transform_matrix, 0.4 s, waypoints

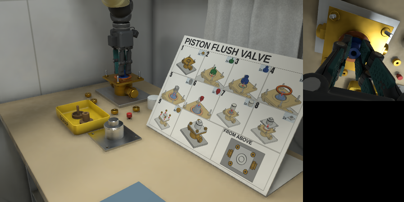R 857 233 107, -1 0 -100, 2 -100 0, 18. Camera 332 -757 437, 51 77 -38, 83 -55 0
matrix: 1.000 0.016 -0.006 0.857 0.016 -1.000 0.003 0.233 -0.006 -0.003 -1.000 0.107; gripper: 0.018

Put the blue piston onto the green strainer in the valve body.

matrix: 1.000 0.016 -0.005 0.857 0.016 -1.000 0.003 0.234 -0.005 -0.003 -1.000 0.102; gripper: 0.010
